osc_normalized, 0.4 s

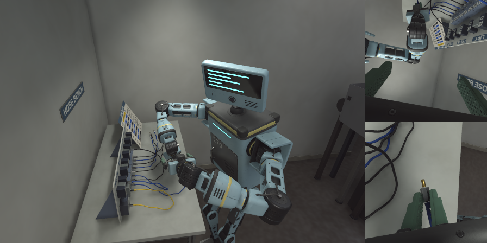R 296 -267 139, -25 -52 -82, -95 -3 31, 14. L 437 106 450, -15 -93 -33, 99 -15 0, 110. Base. Camera 761 833 1085, -38 -78 -49, -90 44 1

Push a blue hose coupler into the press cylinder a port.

[0.356, 0.350, 0.200, 0.052, -0.116, 0.671, 1.00, 0.000, 0.000, 0.000, 0.000, 0.000, 0.000, -0.99, 0.000, 0.000, 0.000]
